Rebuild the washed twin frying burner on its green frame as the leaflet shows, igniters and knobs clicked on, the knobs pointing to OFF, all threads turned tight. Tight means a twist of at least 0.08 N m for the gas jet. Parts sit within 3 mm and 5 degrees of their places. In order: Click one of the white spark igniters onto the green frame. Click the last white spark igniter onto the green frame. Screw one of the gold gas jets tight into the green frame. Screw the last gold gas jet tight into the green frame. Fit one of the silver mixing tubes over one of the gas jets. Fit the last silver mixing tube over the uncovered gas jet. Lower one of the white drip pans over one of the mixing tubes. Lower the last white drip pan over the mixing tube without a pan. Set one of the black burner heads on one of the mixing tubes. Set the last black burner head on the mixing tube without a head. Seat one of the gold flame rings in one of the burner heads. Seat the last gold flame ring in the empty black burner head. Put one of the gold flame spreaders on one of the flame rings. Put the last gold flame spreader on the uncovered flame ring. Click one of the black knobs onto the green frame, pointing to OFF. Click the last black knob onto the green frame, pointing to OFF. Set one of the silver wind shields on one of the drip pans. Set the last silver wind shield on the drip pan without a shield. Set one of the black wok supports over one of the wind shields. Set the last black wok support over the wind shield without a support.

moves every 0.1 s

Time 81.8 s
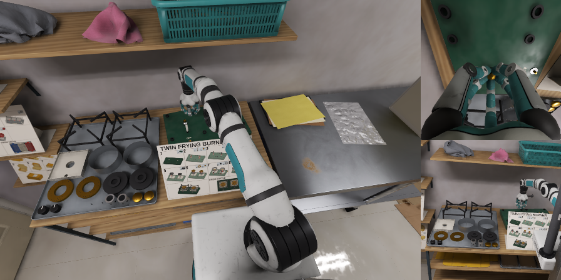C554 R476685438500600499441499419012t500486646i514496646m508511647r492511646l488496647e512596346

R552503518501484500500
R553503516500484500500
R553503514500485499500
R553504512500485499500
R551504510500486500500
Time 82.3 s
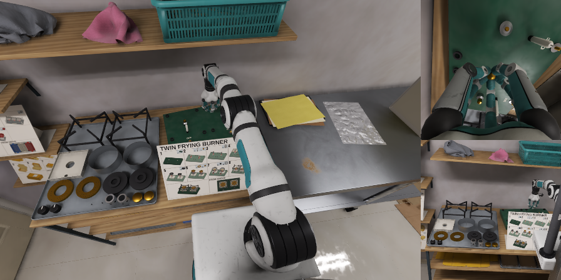C554 R505687448500600499468499405012t500486646i514496646m508511647r492511646l488496647e525600351

R548505508501487500500t501510495i486505492l514506491
R537509506501490500500
R525513503500493500500
R513513501
R506511500501499500500
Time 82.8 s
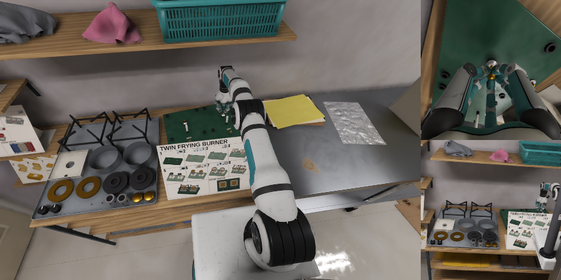C554 R522693451500600499484499401012t500486646i514495646m509511647r492511646l488496647e533605353

R503506499
hold
hold
hold
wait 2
R501499497
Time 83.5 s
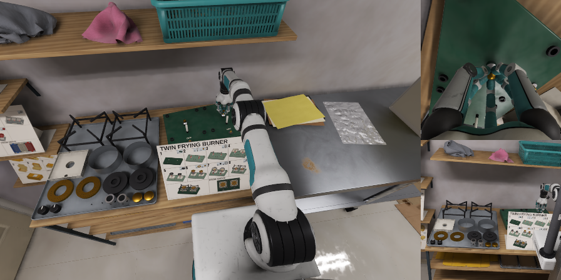C554 R523695451500600500484500401012t500486646i514495646m509511647r492511646l488496647e534606353

hold
hold
hold
Rt501510494i487507492l514505492
R500499498
R499500498499500500500
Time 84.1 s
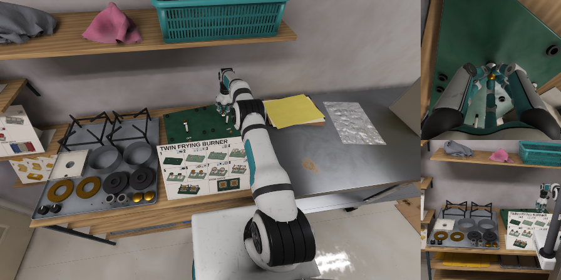C554 R522695451500600500484500401012t500486646i514496646m509511647r492511646l488496647e534605353

R500502498
R501504498
R501503499
R501503499
hold
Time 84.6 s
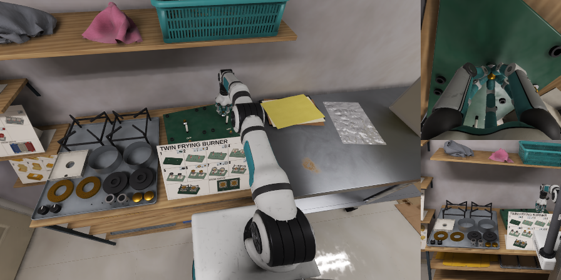C554 R522698451500600499484499401012t500486646i514496646m509511647r492511646l488496647e533609353

hold
R501499498
hold
hold
R501499498500521500500t501511494i485506491m489483488r510488491l516506490
R501499498500543500500t501512493i484507490m489482487r511487490l517506489
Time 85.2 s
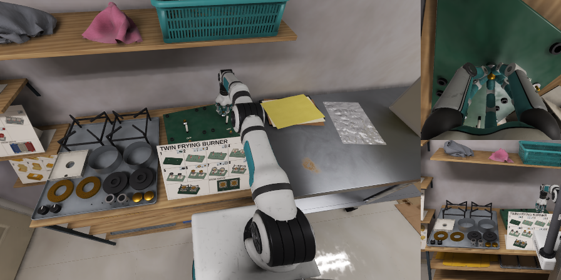C554 R522698451500600499471499404012t500486646i514496646m509511647r492511646l488496647e533608353

R501499498500549500500t501512493m488482487
R501499498500550500500t501512493r510486490
R500499498500550500500
R500499498500550499500
R500499497500550499500
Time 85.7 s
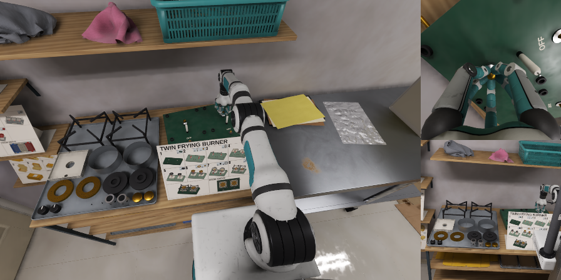C554 R522698451500600499405500469012t500486646i514494646m510510647r493511646l488497647e533609353

R500499497500550500500
R500499498500550500500t501512493i485510490m486485487l518504489
R500499498500550500500
R500499497500550500500t501512493i485511490r509485490l518503489
R500498498500550500500t501512493
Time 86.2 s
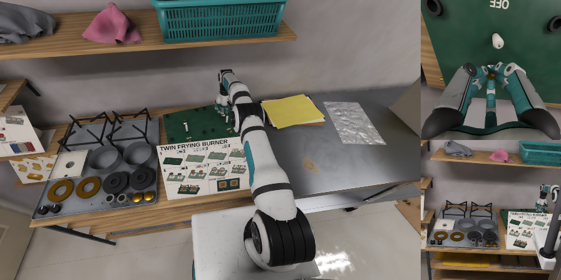C554 R523698451500600499420501560011t500486646i513495646m509510647r492511646l488496647e533608353

R500498498500550500500t501512493
R499499498501550500500
R499499498501550500500
R499498498500550500500
R500498498500550500500t501512493i485507490m490483487l518507488
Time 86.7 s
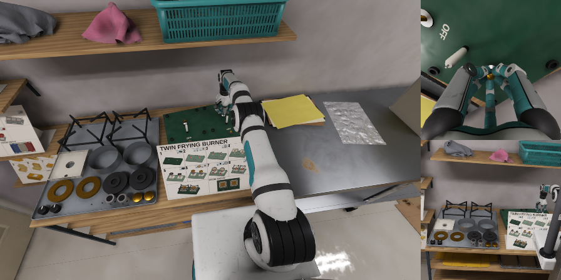C554 R523698451500600499504501600012t500486646i513498646m506512646r490510646l488494647e533608353

R500498498500550500500t501512494i485505491m491482488r512487489
R500498498500550500500t501512494m492481488r513487489l517510489
R500498499501550500500
R500498499501550500500t501512493i484504490m492481488l517510488
R500498499500549500500
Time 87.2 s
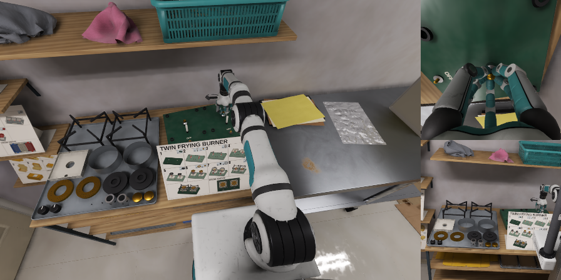C554 R523698451500600499585500553012t500486646i513497646m507512647r491510646l488495647e533608353

R500498499500550500500
R500498499501550500500
R500498499501550500500
R500498499500550500500t501512493i486508490l519505488
R500498499500550500500
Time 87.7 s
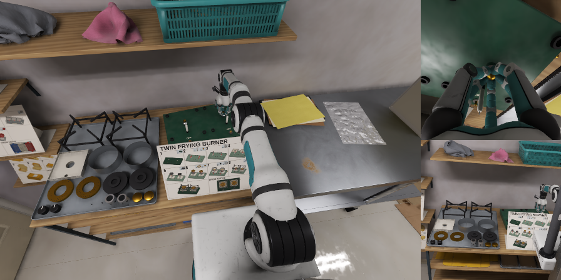C554 R522698451500600499592499461012t500487646i513494646m511510647r493512646l487499647e533609353

R500498499501550500500t501506497i492505495m492491494r506491494l511502494
R501498499501550500500t500501500i499501500m499499500r500499500l501500500
R501498499500545500500t500499500i501500500m500501500r499500500l499500500
R501499499500528500500r499500500l499500500
R501500498500506500500t500499499i500500499m500500499r499500499l499499499
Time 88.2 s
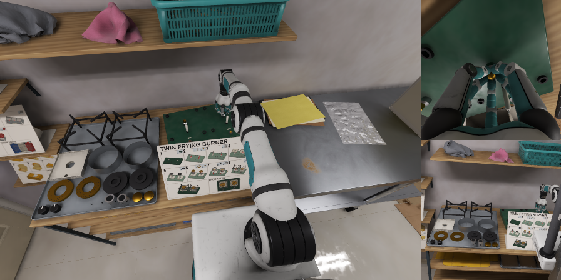C554 R522698451500600499535499406015t500486646i514493646m512512648r492513647l486499647e534609353

R501499498500479500500i501500499m500500499r499501499
R501499498500458500500t500495500i504499500m502503499r497503500l496498500
R501499498500450500500t500495500i506499500m502505499r496504500l494497500
R501499498500450500500i504500501m501506499r497503500l495497500
R501499498500450501500i502501501m500503500l497497500
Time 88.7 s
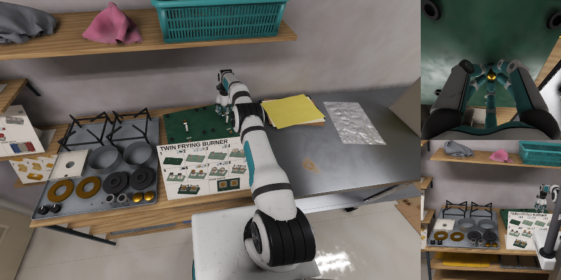C554 R522698451501600499587499452024t500481646i519492646m513516646r488517646l481496647e533608353

R501499498500450501500m499501500l499498500
R501498498500450500500t500499501l500499500
R501498498500450500500r500499500
R501499498500450501500
R501499498500450501500
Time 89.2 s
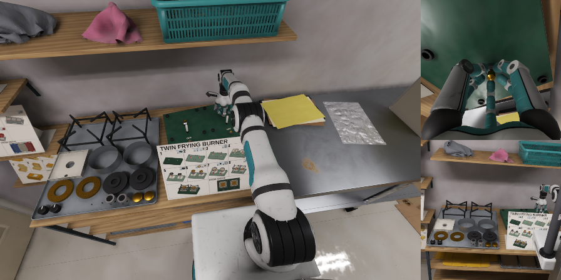C554 R522698451500600499589500545026t500479647i519493647m512517646r488517646l480494647e534608353

R501499499500450500500
R501498499500449500500
R501499498500449500500
R501499498500450500500
R501499498500450501500
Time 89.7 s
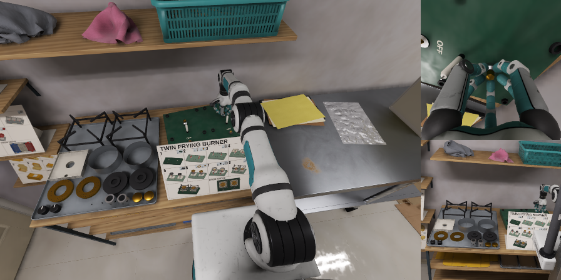C554 R522698451501600500513500599025t500479647i519493647m512517646r488516646l480494647e533608353

R501499498500450501500
R502499498500450500500
R501498498500450500500
R501498498500450500500
R501499498500450500500
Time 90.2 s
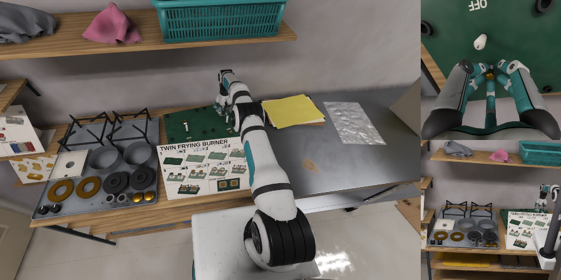C554 R522698451500600499426501567025t500479647i519493647m512517646r488516646l480494647e534608353

R501499499500450500500
R501499499500450500500
R501499498500450500500
R501499498500450501500
R501499498500450501500
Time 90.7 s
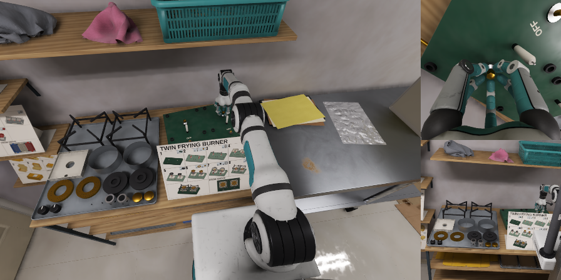C554 R522698451500600499403500477025t500479647i519493647m512517646r488516646l480494647e534608353

R501499498500450500500
R501498498500450500500
R501499498500450500500t500504500i496502500m498498500r502498500l504501500
R501499498500450500500t500506500i495502500m497497500r503497500l505501500
R501499498500456501500i495502500l505501500
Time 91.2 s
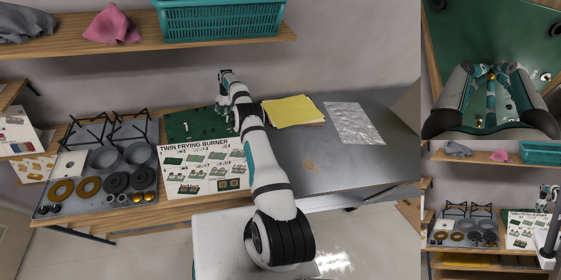C554 R522698451501600499464500407021t500482647i517494647m511515646r489515646l483494647e533608353

R501499498500477501500t500506499i494502499m497496500r503496500l506502499
R501499499500496500500t500501499i499500499m497496500r503496500l505502499
Rm497496500r503496500l505502499
R500499498t500502499i497501498m499498499r501498499l502501499
Rt500508497i489503495m495493495r504493495l508502495
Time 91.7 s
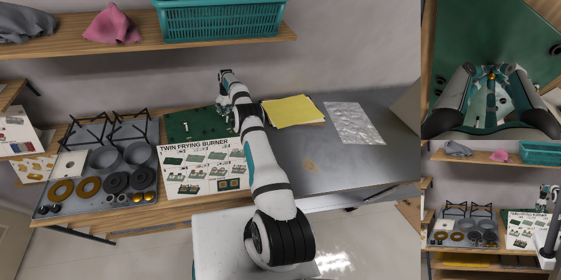C554 R522698451500600499482499402015t500484647i516495647m509512647r492512647l487496647e533609353

Rt500513494i482506491m491489491r508489491l514504491
R501499498501507500500t500513493i482506490m490487490r509487491l515505490
R501498498501527500500r509487491l515504490
R500498498500545500500m491487490l516504490
R500498498500551500500t500513492i482507488m490486489r510486489l517504489
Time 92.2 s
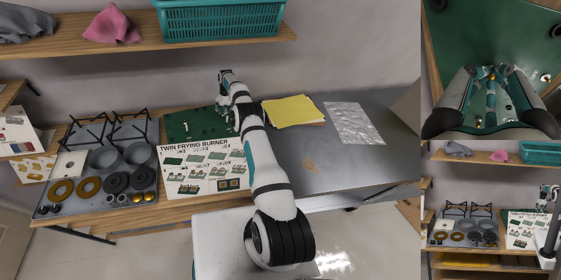C554 R522698451501600499447500415012t500486647i513495647m508511646r492511646l487497646e533608353

R500498498500552500500
R500498498500552500500m490487490r510486490
R500497498500552500500t500513493i483508489l517503490
R500497498501553500500
R500498498501553500500
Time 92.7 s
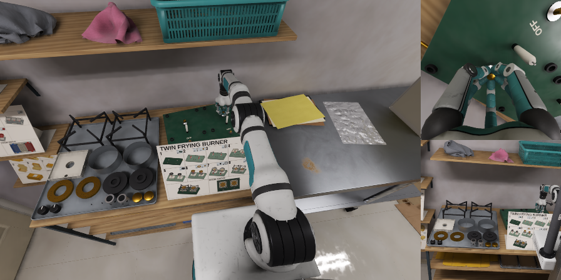C554 R523698451500600500400500499012t500486647i513495646m508511646r492511646l487496646e533608353

R500498498500552500500
R500497498500552500500
R500497498500552500500t500513492i483509489l518503489
R500498498500552500500
R500497498501552500500
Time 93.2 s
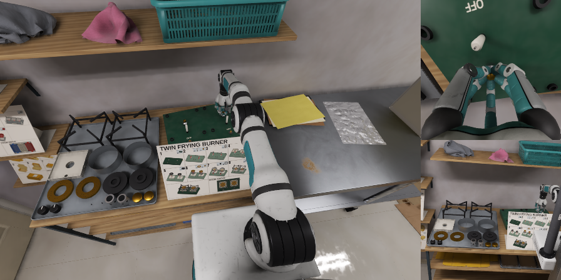C554 R523698451500600499446501584012t500486646i513495646m508511646r492511646l487496646e533609353

R499497498501552500500
R499497498500552500500
R500497499500552500500
R500497499501552500500
R500497499501552500500
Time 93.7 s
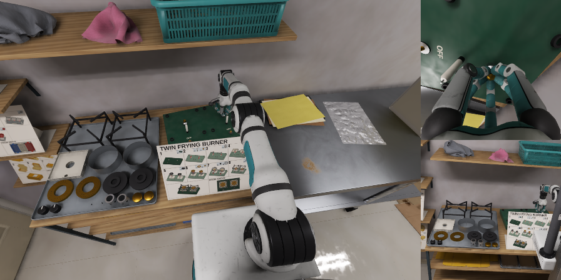C554 R523698451500600499542500591012t500487646i513496646m508511646r491511646l487496646e533608353

R500497499500552500500
R500497499500553500500
R500497499501553500500
R500497499501552500500
R500497499500552500500
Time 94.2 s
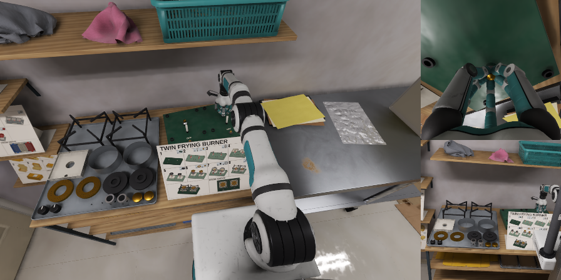C554 R523698451500600499599500513012t500487646i513496646m508512646r491511646l487496646e533608353

R500497499500552500500
R500497498501552500500
R500497498501552500500t500510494i486506491m493488491r510488490l516502490
R500497498500552500500t500504498i494503497m497495497r504495497l507501497
R501497498500552500500t500499500i499500500m499500500r499500500l499500500
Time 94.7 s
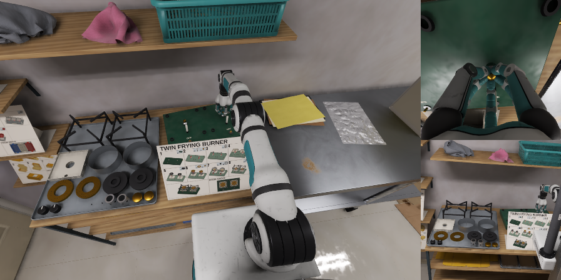C554 R522698451500600500564500423012t500487646i514496647m509512646r492512646l488496646e533608353

R501497499500539500500i500500499m499500500r499500500
R501498498500518500500i500500499m500501500r499500500l499500500
R500499498500492500500t500499499i500500499r499500499l500499499
R500499498500467500500t500498499i502500499m500502499r498501499l498499499
R501499498500453500500t500495500i504499500m502504499r497504500l495498500
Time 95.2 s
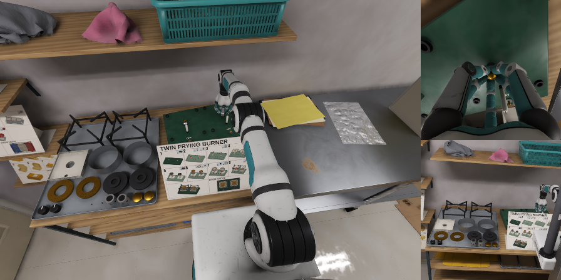C554 R522698451500600499554499416017t500484646i516495647m509514647r490513646l486495646e533608353

R501499498500450500500i505499499m503504499
R501499498500450500500i503499500m504503500
R501499498500450501500m502501500r500501500
R502498498500450501500m500499501
R502498499500450500500
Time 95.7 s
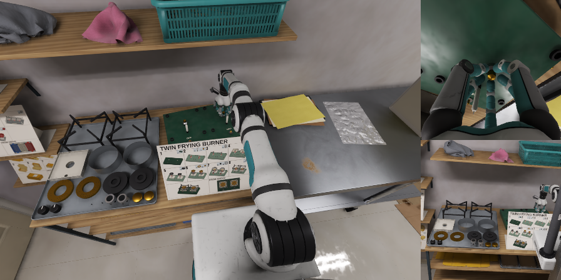C554 R522698451500600500600500497026t500480646i520494646m513518646r488517647l481494647e534608353

R501499499500449500500
R500500498500449500500
R501499498500450500500
R501498498500450500500
R501499498500450501500
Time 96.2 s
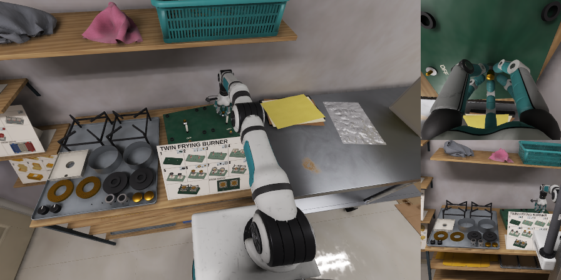C554 R522698451501600500558500581025t500480646i520494646m512517647r488517647l481494647e533608353

R501499498500450501500
R502499498500450500500
R501498498500450500500
R501498499500450500500
R501499499500450500500
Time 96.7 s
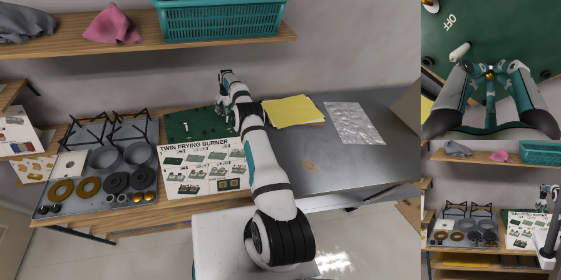C554 R522698451500600500466500594025t500480646i520494646m512517647r488517647l481494647e533608353

R501499498500450500500
R501499498500450500500
R501499498500450500500
R501499498500450500500
R501498498500450500500
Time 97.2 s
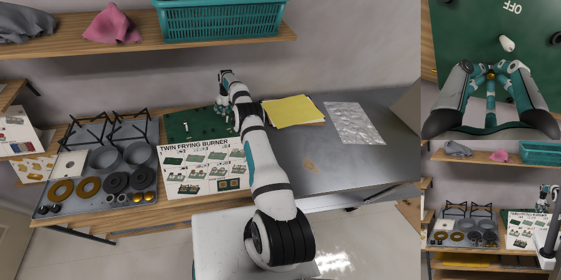C554 R522698451500600500403500526025t500480646i520494646m512517647r488517647l481494647e533608353

R501498498500450500500
R501499498500450500500
R501499499500450501500
R501499499500449501500
R501499498500449500500t500501500i499500500m499498500r501499500l502501500
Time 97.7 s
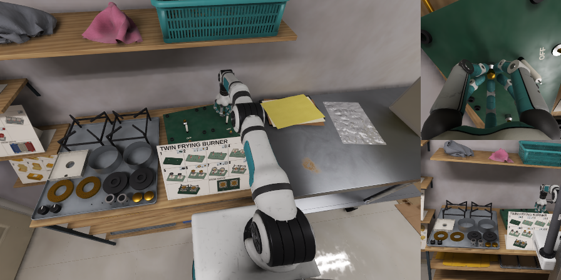C554 R522698451500600500425500434025t500480646i520494646m512517647r488517647l481494647e534608353

R501499498500450500500t500504500i496501500m497496500r503496500l505502500
R501499498500451500500m497496500
R501499498500467500500t500504500i496501500m497495500r503496500l506501500
Rt500504500i496502500m497495500r503496500l506501500
R501499498500500500500t500505500i495502500m499499500r503496500l506502500
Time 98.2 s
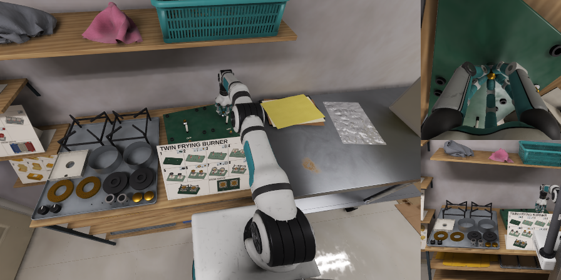C554 R522698451500600499483499402015t500484647i516495647m509513648r491513647l486495647e533609353

Rt500501500i499500500m498497499r501498500l502501499
Rt500505497i492502495m494491494r505493495l509503494
Rt500510493i486505490m490485489r509487490l515505489
Ri485505490
Rt500509495i488505493m492488492r507490493l512504493
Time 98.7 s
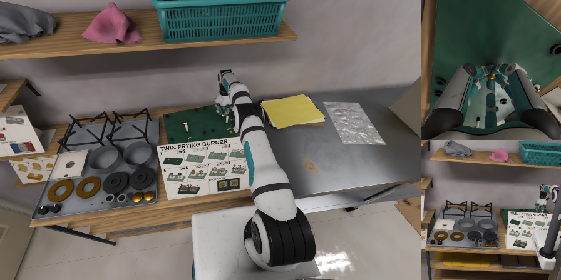C554 R522698451501600499481499402012t500486646i515495646m508511647r493511646l489496646e533609353

R501498498500507500500t500511493i484506490m490485489r509487490l515505490
R501498498501526500500t500515491i479508486m486481485r512483486l521507486
R501498498501544500500m486480485l521508485
R501498498500551500500t500516490i477508484m486479483r513482485l522508484
R501497498500552500500t500520487i473510480m485475479r515479481l526511479
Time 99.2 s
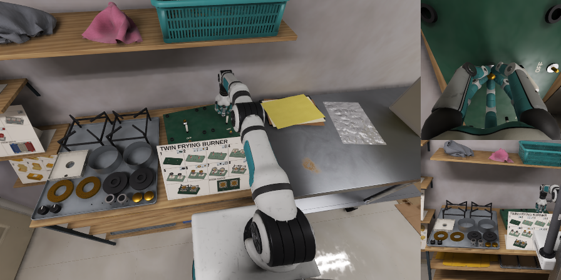C554 R522698451500600499431500427010t500486646i514495646m507511646r493510646l489495646e533608353

R501497498500552500500t500522485i471510477m484473476r517477478l529512476
R501497498500552500500
R501497497500552500500t500521486r516477479l528512477
R501497497500552500500
R500497497500552500500
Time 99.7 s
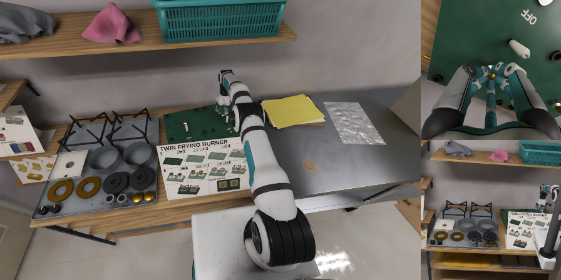C554 R523698451500600500402500519010t500486646i514495646m506511646r493510645l489495646e534608353

R500497497500552500500
R500497497500552500500
R500497497500552500500i472510478m485472477l528513477
R499497497500552500500
R499497497500552500500
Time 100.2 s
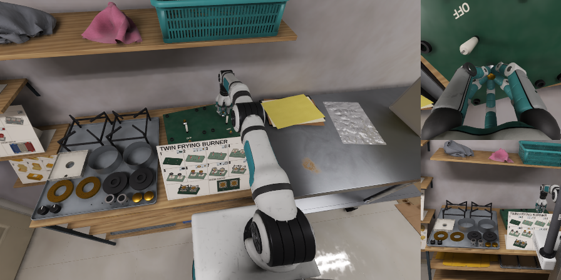C554 R523699451500600500464500593010t500486645i514495646m506511646r493510645l489495646e533608353

R499497498500552500500
R499497498500552500500m486471477l527514477
R498497498500552500500
R498497498500552500500
R498497499501552500500
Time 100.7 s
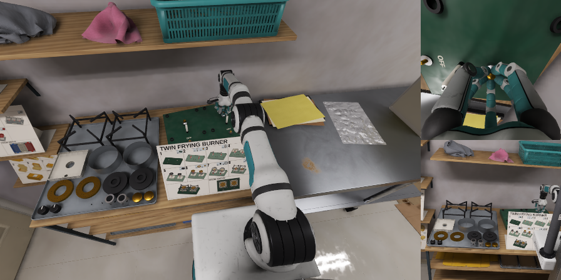C554 R523699451501600499559501581010t500487645i514495646m507511646r493510645l489496646e533609353

R498497499501552500500
R499496499501552500500
R499496499501552500500m486471476
R499496500501552500500
R499496500501552500500
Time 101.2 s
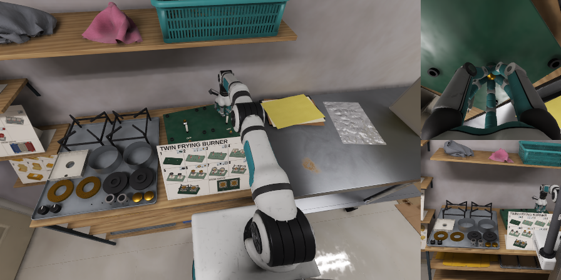C554 R523699451501600499600499493010t500487645i514495646m507511646r494510645l489496646e533608353

R499496500501552500500
R500496500501552500500t500518489i475509482m487474480r513479483l524511482
R500496500501551500500t500508496i489504494m495488493r506490494l511505494
R500496500501551500500t500499500i500501500m499500500r500500501l499500500
R501497499501539500500i501500500m500501500r500501500
